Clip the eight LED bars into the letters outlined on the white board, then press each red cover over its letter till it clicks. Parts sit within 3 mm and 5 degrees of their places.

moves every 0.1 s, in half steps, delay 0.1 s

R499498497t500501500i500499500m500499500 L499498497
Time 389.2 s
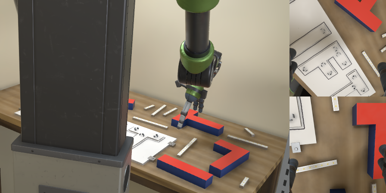C523 R556682639495598519552486584126t500425646i512574647m488574647e547608560 L468653667507599516594488533127t500575645i512426647m488426647e433614568

R510498495500508500500t500509500i500491500m500491500
R527498488498522499500t500512500i500488500m500488500
R550498477496542499500t500511500i500489500m500489500
R570498463494560498500t500510499i500490499m500490499
R582500446492574497500t500511500i500489500m500489500
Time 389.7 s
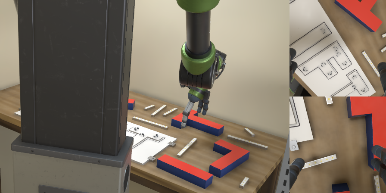C523 R561682637498598518563487577107t500437646i512561647m488561647e549609559 L468653667507599516594488533127t500575645i512426647m488426647e433614568

R585500432492580499500t500511500i500489500m500489500
R579498413492582499500t500512500i500488500m500488500
R568498397491584501500t500511500i500489500m500489500
R553498377491584501500t500511500i500489500m500489500
R540500359490582503500t500511500i500488500m500488500
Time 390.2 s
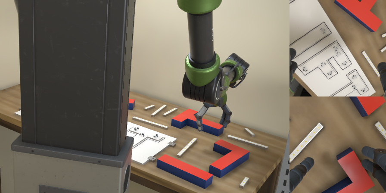C523 R577682621507599511594490532074t500454646i512545647m488545647e551614546 L468653667507599516594488533127t500575645i512426647m488426647e433614568

R523500347490580503500t500512500i500488500m500488500
R507500339492576504500t500512500i500488500m500488500
R493498339492574504500t500505499i500496499m500496499
R479498340494570504500t500518495i500486497m500486497
R473498357494560504500t500503499i500497499m500497499
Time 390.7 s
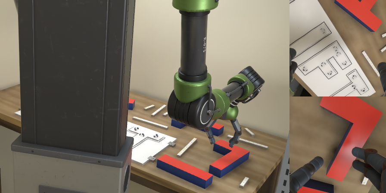C523 R581682591507600501598493479045t500468645i512531646m488531646e542621521 L468653667507599516594488533127t500575645i512426647m488426647e433614568

R473498383496548505500t500517495i500487497m500487497
R479498421497534503500t500498502i500501501m500501501
R488500456t500496502i500502501m500502501
Ri500505502m500505502
R498500493
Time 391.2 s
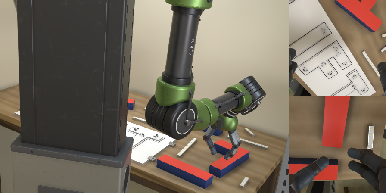C523 R577682572505600498588495454033t500475645i512525646m488525646e528622505 L468653667507599516594488533127t500575645i512426647m488426647e433614568

hold
hold
hold
hold
hold
R499498497
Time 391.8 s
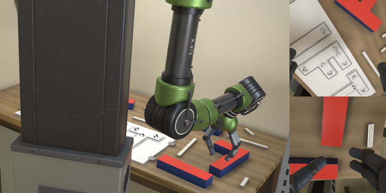C523 R576682572505600497588495453037t500472645i512526646m488526646e527622505 L468653667507599516594488533127t500575645i512426647m488426647e433614568

hold
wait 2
B503502500
B511506500
B522511500
B533516500
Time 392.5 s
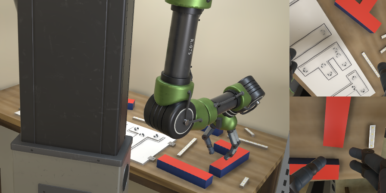C523 R576682574504600498588495453037t500472645i512526646m488526646e527622507 L467652669507598516594488533127t500575645i512426647m488426647e432614570

B542521499
B548524499
B550526500
B551526500
B549525499
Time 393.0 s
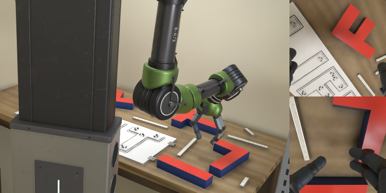C523 R567682602505600497588495453037t500472645i512526646m488526646e519622531 L459654697507599515594488533127t500575645i512426647m488426647e425613595

B545522499
B538519500
R502500494 B530515500
B520510500
B510505500
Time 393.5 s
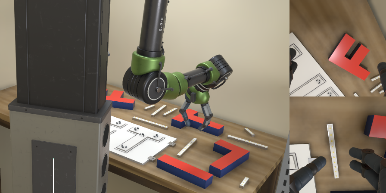C523 R560682624505600497588494453037t500472645i512526646m488526646e511622555 L452654720507599515594488533127t500575645i512426647m488426647e417614619

hold
hold
hold
hold
hold
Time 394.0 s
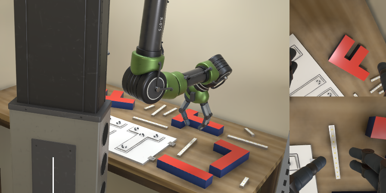C523 R560682624505600498588495453037t500472645i512526646m488526646e510621558 L452653720507598516594488533127t500575645i512426647m488426647e416614621

hold
R498498499
hold
hold
hold
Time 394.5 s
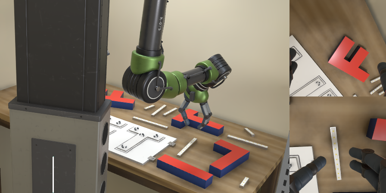C523 R560682625505600497588495453037t500472645i512526646m488526646e510622558 L452653721507599515594488533127t500575645i512426647m488426647e416614622

hold
hold
R499518502
R499536502
R499548502
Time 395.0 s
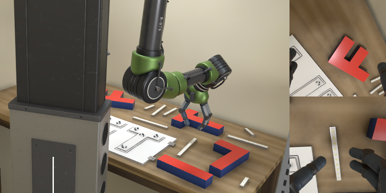C523 R560683625505600497588495453037t500472645i512526646m488526646e510622558 L452653721507599515594488533127t500575645i512426647m488426647e416614622

R500548500
R500534500
hold
hold
hold
